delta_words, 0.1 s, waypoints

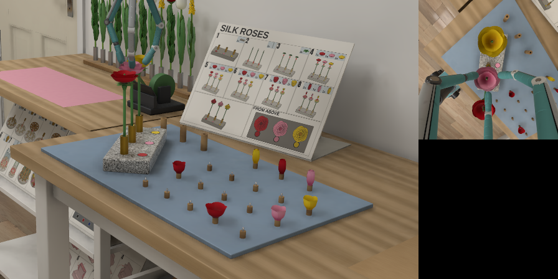R -154 287 1482, 0 100 0, 88 0 -47, 46, tips 0 -29 199, 25 15 200, -25 15 200. Base. Camera 515, 1 30 95, 100 -5 0

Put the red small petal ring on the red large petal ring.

R up 10 cw 1 close 1t500500500i500500500m500500500 B500500500
